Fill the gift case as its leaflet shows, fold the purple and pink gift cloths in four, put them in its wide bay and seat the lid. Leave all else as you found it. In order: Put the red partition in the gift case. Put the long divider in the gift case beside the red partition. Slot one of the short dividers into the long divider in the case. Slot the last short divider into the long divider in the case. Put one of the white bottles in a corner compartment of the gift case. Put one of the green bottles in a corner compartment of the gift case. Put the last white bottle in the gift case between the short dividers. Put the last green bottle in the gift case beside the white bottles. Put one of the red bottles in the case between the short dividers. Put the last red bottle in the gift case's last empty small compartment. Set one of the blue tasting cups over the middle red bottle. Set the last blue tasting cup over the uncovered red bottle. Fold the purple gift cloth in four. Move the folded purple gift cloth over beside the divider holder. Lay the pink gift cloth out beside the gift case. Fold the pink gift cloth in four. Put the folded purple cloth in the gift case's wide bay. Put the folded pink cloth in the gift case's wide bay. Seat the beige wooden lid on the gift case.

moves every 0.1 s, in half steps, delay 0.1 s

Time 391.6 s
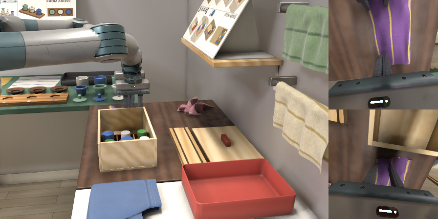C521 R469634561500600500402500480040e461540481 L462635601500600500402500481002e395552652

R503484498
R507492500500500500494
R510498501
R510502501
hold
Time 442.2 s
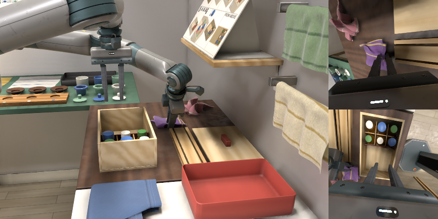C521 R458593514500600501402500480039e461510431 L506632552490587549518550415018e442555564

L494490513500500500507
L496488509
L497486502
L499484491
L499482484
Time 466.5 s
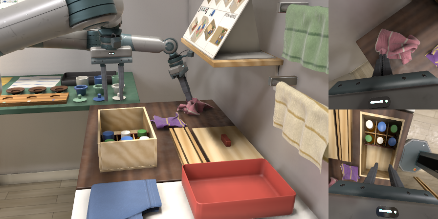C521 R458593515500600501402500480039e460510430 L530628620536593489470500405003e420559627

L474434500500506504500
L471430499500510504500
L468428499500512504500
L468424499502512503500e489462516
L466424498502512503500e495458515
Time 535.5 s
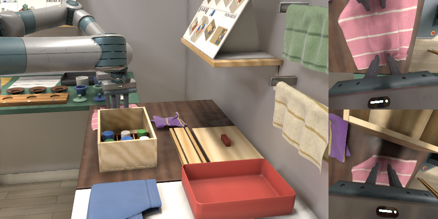C521 R456635564500600501406500466032e461546481 L442635601500600500406500466032e388533656

hold
R499504498
hold
L497506499
hold
R499506498 L497504499
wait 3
R499504498
hold
L497506499
hold
R499506498 L497504499
hold
R499506498500500500496 L497504499500500500497
hold
R499504498499500498497 L499504498502500499497
R498504497499500498490
R498504497500500500497 L499506498500500500497
R498506497500500500506
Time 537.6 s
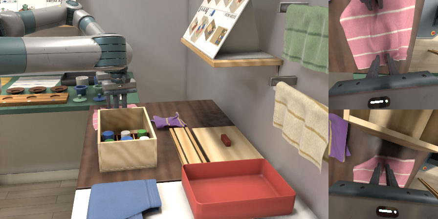C521 R456635564500600500406500466019e461546481 L442635601500600501406500466026e388533656

L497504499
hold
hold
hold
hold
R499504498
hold
hold
R498506497
L499504498
hold
hold
R498504497
hold
R499506498
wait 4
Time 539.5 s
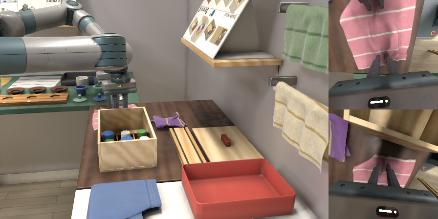C521 R456635564500600500406500467024e461546481 L442635601500600500406500466023e388533656

R498504497
hold
R498506497
hold
hold
hold
hold
R499504498
hold
R498506497
hold
hold
hold
hold
R499504498
hold
R498506497
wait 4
R499504498
hold
R498506497
hold
hold
hold
R498504497
hold
R499506498500500500495 L499504498502500499497
hold
hold
hold
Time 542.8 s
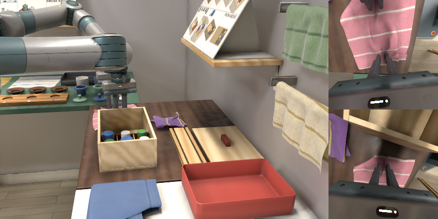C521 R456635564500600500406500467020e461546481 L442635601500600501406500466020e388533656

R499504498502500499496 L499504498500500500496
hold
R498506497
hold
R498506497500500500496 L497504499500500500496
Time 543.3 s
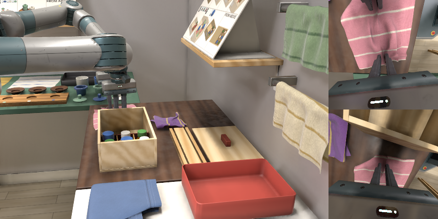C521 R456635564500600501406501467016e461546481 L442635601500600501406500466016e388533656

R499504498
hold
R499506498
R499506498500500500497 L499504498500500500497
L499504498500500500497
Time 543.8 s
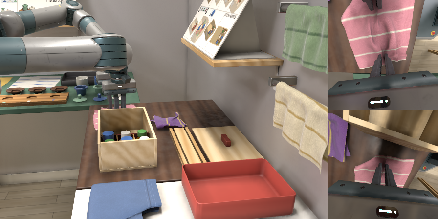C521 R456635564500600500406500467012e461546481 L442635601500600500406500466013e388533656

L499504498500500500497
R501504497
R499504498500500500497 L499506498502502499504
hold
R499506498500500500505 L499504498
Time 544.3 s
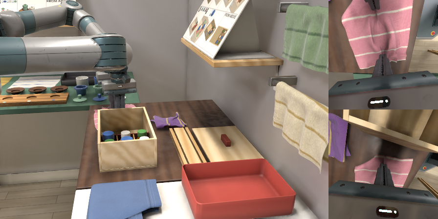C521 R456635564500600500406500467002e461547481 L442635601500600500406500466004e388533656

L497504499500500500500
R498506497500498500495 L497504499500500500495
hold
R498504497
hold
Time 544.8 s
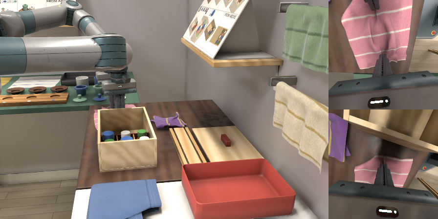C521 R456635564500600500406500466002e461547481 L442635601500600501406500466002e388533656

hold
hold
R499506498
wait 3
R498502497 L499500498
R498498497 L499494498
R500490496502502499500 L499486498
R498478497 L499474498
R499466498 L499462498
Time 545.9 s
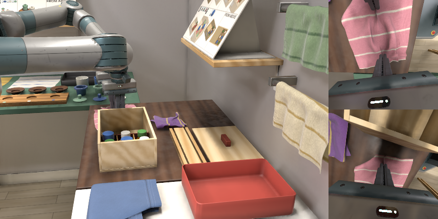C521 R456634564500600500406500466002e461546481 L442634601500600501406500466002e388533656

R499456498 L499454498500502500500
R499454498499502498500 L499450498
R499454498 L499450498
R498454497 L499450498
R498454497498502501500 L499450498498502501500
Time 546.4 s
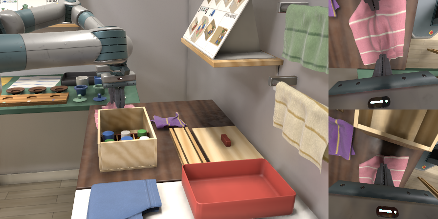C521 R456626564501600500405501468002e461542480 L442625601500600500406500467002e385529657

R501452497 L502450499e494476499
R501452497 L502452499
R502454499500504500500 L507452500500504500500
R502454499 L511454503501506502500
R506454501500506500500 L517456504501508502500
